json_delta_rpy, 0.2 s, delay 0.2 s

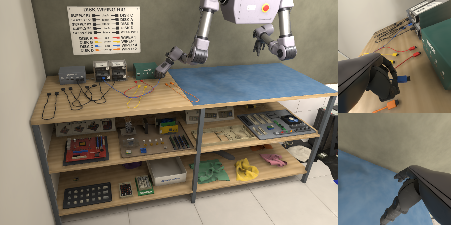R 320 -321 188, 0 0 -100, 94 -34 0, 96, tips 15 -12 123, 26 105 124, 5 106 125, -16 106 122, -40 102 103. L 268 463 40, 16 5 -98, 37 -93 1, 0, tips 16 -38 108, 21 -50 109, 5 -45 65, -12 -42 58, -28 -39 52. Base. Camera -1478 866 736, 85 -24 -47, -25 -97 3

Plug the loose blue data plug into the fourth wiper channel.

{"left": {"position": {"x": 20.2, "y": 0.2, "z": -5.1}, "rotation": {"roll": 0.0, "pitch": -1.7, "yaw": 0.3}}}
